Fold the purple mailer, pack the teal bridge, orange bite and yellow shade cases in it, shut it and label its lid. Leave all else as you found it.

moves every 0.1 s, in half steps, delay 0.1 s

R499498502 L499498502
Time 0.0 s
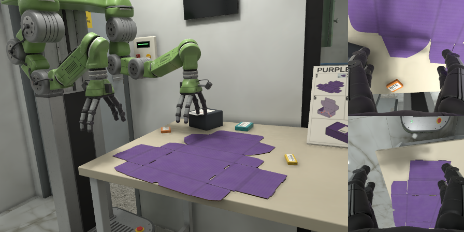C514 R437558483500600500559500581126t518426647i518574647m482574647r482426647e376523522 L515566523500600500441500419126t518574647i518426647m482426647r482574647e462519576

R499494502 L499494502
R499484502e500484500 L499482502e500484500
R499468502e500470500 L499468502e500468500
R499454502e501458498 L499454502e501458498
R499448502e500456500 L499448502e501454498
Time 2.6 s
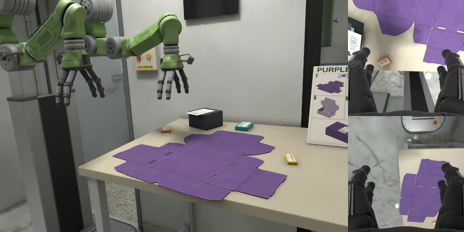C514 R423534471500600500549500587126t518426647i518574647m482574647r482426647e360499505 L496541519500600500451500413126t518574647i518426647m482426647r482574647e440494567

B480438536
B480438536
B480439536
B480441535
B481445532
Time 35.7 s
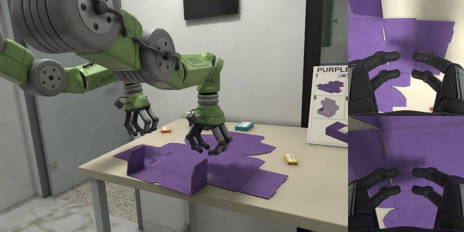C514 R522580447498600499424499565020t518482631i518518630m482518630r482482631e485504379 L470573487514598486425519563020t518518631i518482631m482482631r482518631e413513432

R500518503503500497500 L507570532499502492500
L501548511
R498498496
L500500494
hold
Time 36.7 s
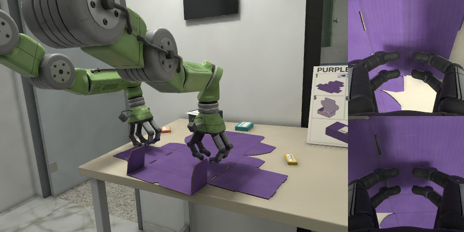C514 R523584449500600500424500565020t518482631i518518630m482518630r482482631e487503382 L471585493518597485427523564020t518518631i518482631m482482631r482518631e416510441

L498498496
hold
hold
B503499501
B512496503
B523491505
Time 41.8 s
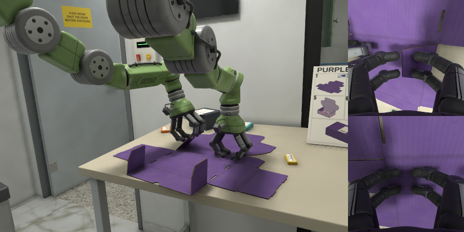C514 R542591466501600501422500562018t518483630i518517630m482518630r482483631e509503401 L512580488528593478427536558022t518520633i518482631m482482631r482518631e442510447

Rm500506503r500495502 L508536496498500496500t500500499
L503524500
Lt500499499
Rt500493505i500509506r500495503
Lt500499499
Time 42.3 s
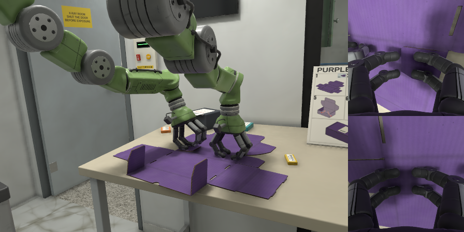C514 R542591466501600501421500562018t518483630i518517630m482518630r482482630e509503401 L514586486532591475428541557021t519519632i518482631m482482631r482518631e443510448

hold
Ri500510506
L506504502
Rt501493506 Lt500499500
Ri500511506 L505504504
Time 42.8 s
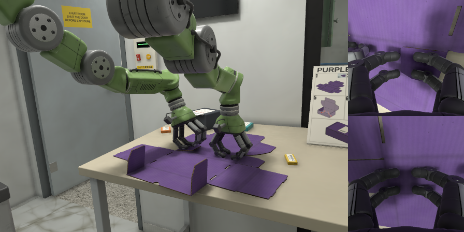C514 R542591466501600501421500562018t518483630i518517630m482518630r482481630e509503401 L514586487532591475428540557021t519519631i518482631m482482631r482518631e443510448

Rt501492506
Ri500511506 L502504501
Rt500492506
Ri500511506r500497503 L502512501
L502530501
R493520489i500512507 L501538498
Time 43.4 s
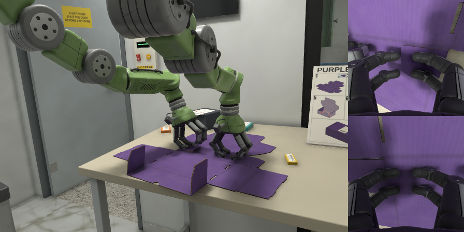C514 R542591466501600501421500562019t519483630i518517630m482519631r482481631e509503401 L514587487532592475428540557019t519517630i518482631m482482631r482517631e444509449

R493494489t500492505i500512506m500504503 L503536497t499503503
R509474484500500506500i500509505r500499501 Lt499505504r500504502
R540468471507500511500t500499500i500503501m500497499r500502499 Lt499507505r500506503
R560472456513502516500t500505496i500493496m500495497r500503497 Lt499508506r500507504
R565480447514502517500t500507496i500490495 Lt499509506r500508504
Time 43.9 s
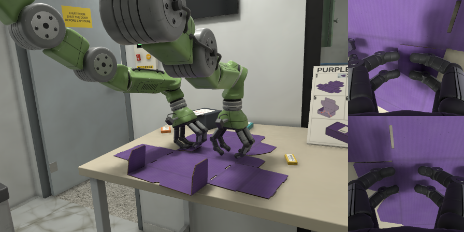C514 R544585462497600503422496562037t519475635i518528636m482523634r482479633e510505396 L514588488530593478427537557015t518513627i518482631m482482631r482513628e445508449

R567490449513500516500t500506496i500491495 Lt500510506r500508504
R568506450511500517500 Lt500510506r500508504
R555520463508500515500 Lt500510506r500508504
R527528483505500507500 L496534492r500508504
R506532500 Lt500510506
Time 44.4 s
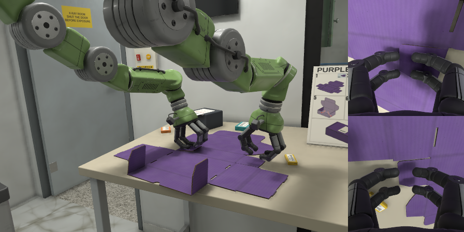C514 R560584448482597515424477561020t519482630i518518631m482518631r482481630e520506386 L515587488530593478427537557018t518516629i518482631m482482631r482516629e445508449

R499532504 Lr500508505
R497524510 Lt500510506
R491514514 Lr500508505
R486506517 Lt500511507
R483504517
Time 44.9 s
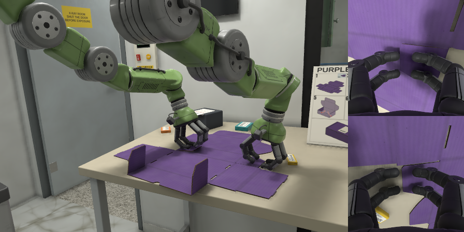C514 R560590449482597516424476561020t519482630i518518631m482518631r482481630e521506387 L515587488530593478427537557019t519517629i518482631m482482631r482517630e445508449

R487504515 Lr500508505
R490506512r500502500 Lt499511507
R492502509 Lt499511507
R495490509t499505499r500505499
R496482507t499506498 Lr500508506
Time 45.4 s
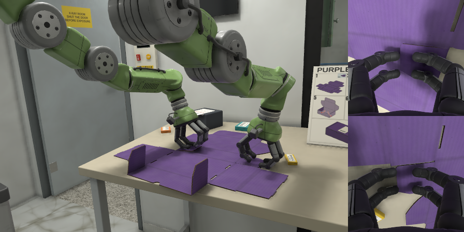C514 R558589450482597516424476561024t519478632i518518631m482518631r482478632e520507387 L515587488530593478427537557019t518517630i518482631m482482631r482518630e445508450

R495478509t500507498r500507498
R493476512t500507498 Lt499511506
R487472515t500507498r500506498
R480470520r500506498
R477472525t500506498r500505498 Lt500511506
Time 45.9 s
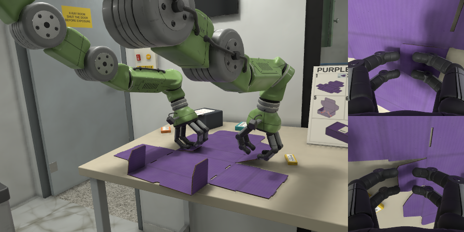C514 R557582451482597516424476561021t518481631i518518631m482518631r482481631e518506386 L515587488530593478427537557019t518517630i518482631m482482631r482518630e445508450

R470474530497500500500t500505498
R462478536492502494500
R458490538489500491500t500501500r500500501
R458512538491500492500r500498501 Lr500509506
R461526537497500497500t501498503r500496502
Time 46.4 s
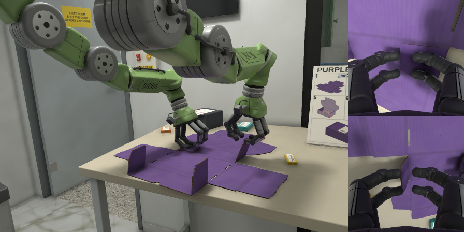C514 R550574457487598512423483562015t518487628i518518631m482518631r482487628e513504389 L515587488530593478427537557019t518517630i518482631m482482631r482518631e445508450

R460530535505500509500t501496505r500494504
R463532532513500519500t501493507r500492507 Lt500510505r500509505
R470526532519500524500t500494504r500495503
R474522528519500524500t500496502r500498501
R479528522515500520500
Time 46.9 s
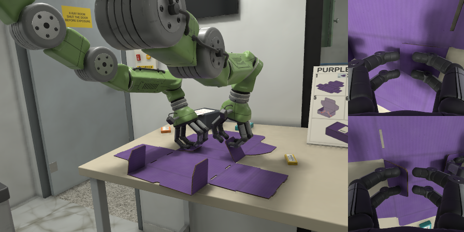C514 R539578465478596518425472560019t519483631i518518631m482518631r482482631e512505391 L515587488530593478427537557019t519517630i518482631m482482631r482517630e445508449

R486534517510500513500t500498501
R493538512t500499500
R496534507
Rt499500500 Lr500510506
R502506504t499500500 Lt500510505
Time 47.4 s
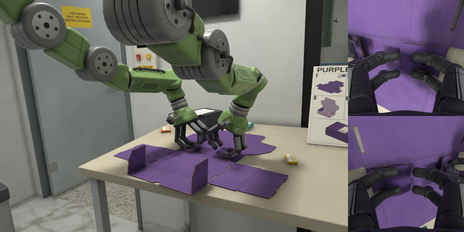C514 R535586469468592525429460557021t519481632i518518631m482518631r482482631e514505393 L515587488530593478427537557019t519517630i518482631m482482631r482517630e445508450

hold
Rt500501499
Lr500511506
R503504505 Lt499510505
R504506508 Lt499510504
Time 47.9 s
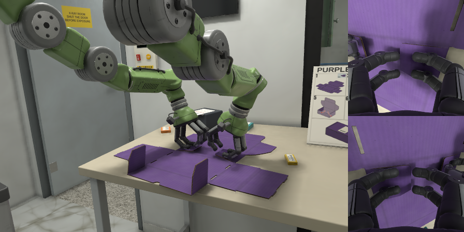C514 R535586469469592525429460557020t518482631i518518631m482518631r482482631e514506393 L515587488530593478427537557019t519517630i518482631m482482631r482517630e445508450

R504506508
R502506507
hold
hold
L493534489r500512506
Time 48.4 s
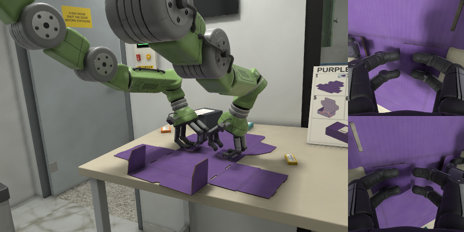C514 R535587469469592525429460557020t518482631i518518631m482518631r482482631e514505394 L515587488530593478427537557020t518518629i518482631m482482631r482517630e445508449

L493518489t500509505
R502502504 L492500491
R503484500 L490484494494504498500t500507504r500510505
R504466493498500496500 L487470497499504502500t501504502
R510458482490500487500 L479458506508502509500t501498499r500504501
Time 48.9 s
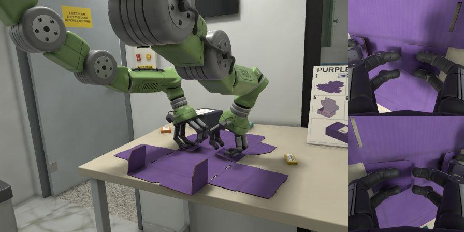C514 R537585470469592525429460558020t518482631i518518631m482518631r482482631e514505393 L515585488530592476428538558027t518525634i518482631m482482631r482526635e443510448

R519460474484500479500 L472458515516502518500t500494497r500499499
R530470470479500475500 L465470523521502525500t500493497r500494497
R536480470478500474500 L463478529522500526500r500491496
R535476474480500478500 L467476527518500523500r500492496
R526470478486500483500 L474470522514500517500
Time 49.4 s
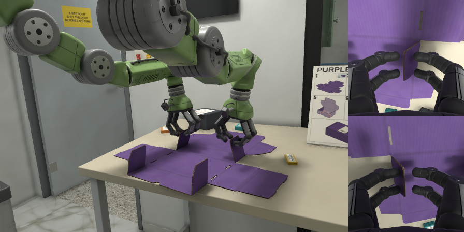C514 R544576463489599510423485562020t518482631i518518631m482518631r482482631e511504392 L506576494512599491423515563021t519519631i518482631m482482631r482522632e443509445

R513460485492500491500e499496502 L483460511
R497456487 L494454495502500504500t500499500i500503500m500503500r500497500
R476466467497500497500 L500464453502500504500t500497500i500505500m500505500r500495500e499510476
R454482440497500497500 L504482412502500504500t500496500i500505500m500505500r500495500
R444488424497500497500 L503498393502500504500t500496500i500505500m500505500r500495500
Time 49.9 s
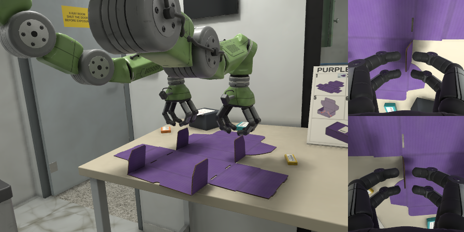C514 R544567456496600504423494563020t518482631i518518631m482518631r482482631e508503389 L503567490505600497423506563016t519517631i518485631m482485631r482516631e443509442

R442490423 L501510393502500504500t500496500i500505500m500505500r500495500
R444492424496500499500 L496540408502500504500t500497500i500505500m500505500r500495500
R444496427 L492568425502500504500t500496500i500505500m500505500r500495500
R443502428496500499500 L491590451502500504500t500496500i500505500m500505500r500495500
R441508427496500499500 L495594475t500496500i500505500m500505500r500495500
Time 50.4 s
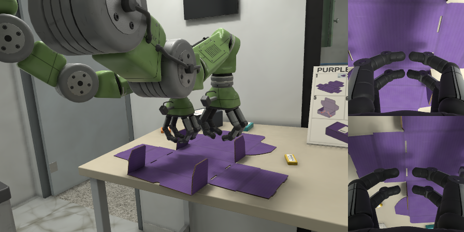C514 R529564436498600503423497563020t518482631i518518631m482518631r482482631e494509369 L503577466501600499422501563003t519511631i518492631m482492631r482509631e437518427

R441516430496500499500 L498574490502500501500t500496500r500496500
R445522435496498499500 L498548496t500495499
R465516458 L498534499t500498498i500504497m500505497r500495497
L494536498t500498498i500505497
L494536498t500493495i500513492m500514492r500486492
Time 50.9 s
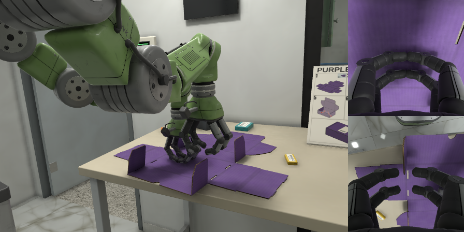C514 R517567421501600501422500563020t518482631i518518631m482518631r482482631e484512352 L503591464501600501422500563000t519507630i518495630m482495630r482506630e436520426

L493534499t500487492i500521486m500521485r500478485
L493534499t500484490i500525482m500525481r500474481
R502502504
Li500524483
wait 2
R502500501
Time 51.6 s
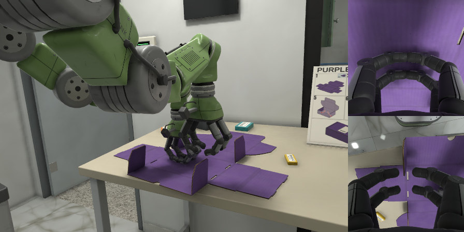C514 R517568421500600500422500563020t518482631i518518631m482518631r482482631e484512352 L503591464501600501422500563000t519506628i518496628m482496628r482506628e436521426

hold
hold
hold
R505532507
R506558508500498500500t500503500i500497500m500497500r500503500
R504556508t500505500i500495500m500495500r500505500
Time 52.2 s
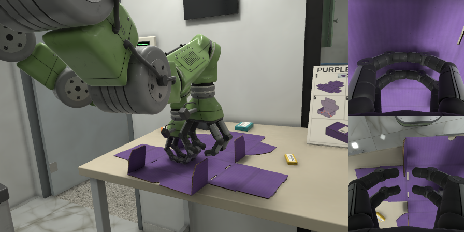C514 R517570420500600500422500563020t518482631i518518631m482518631r482482631e484513352 L503591464501600501422500563000t519506628i518496628m482496628r482506628e436521426

R502538507i500495500m500495500r500505500
R499520507t500504500i500495500m500495500r500505500
Rt500503500i500495500m500495500r500505500
R499502504t500503500i500495500m500495500r500505500
Rt500503500i500495500m500495500r500506500
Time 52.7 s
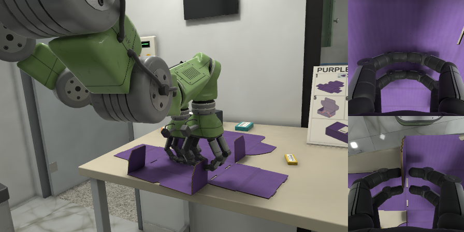C514 R517579421500600500422500562008t518488631i518512631m482512631r482488631e485515352 L503591464501600501422500563000t519506628i518496628m482496628r482506628e436521426

Rt500504500i500495500m500495500r500506500
Rt500504500i500495500m500495500
Rt500500499i500499499m500499499r500501499
R503502505t500505495i500490493m500491493r500509493
R510498513t500511491i500482486m500482486r500518486
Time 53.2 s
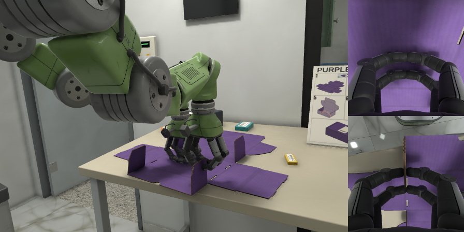C514 R516578421500600501422500562000t518491631i518507631m482507631r482493631e484515352 L503591464501600501422500563000t519506628i518496628m482496628r482506628e436521426

R518494523t500515489i500477482m500478482r500523482
R524494531i500479483r500522483
R527498536t500515490i500478483m500478484r500522484 Lr500475482
R529504537
R528510539r500522483
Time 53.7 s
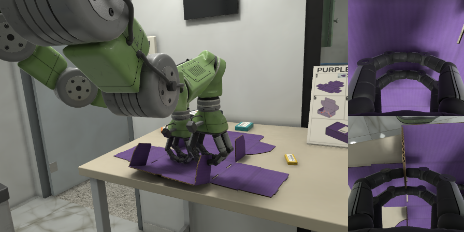C514 R521578427500600500421500562000t518492629i518506630m482505629r482495629e487515358 L503591465501600501422500563000t519506628i518496628m482496628r482506629e437520426

R528518539
R527526536
R522532529
R516532524
R510528516
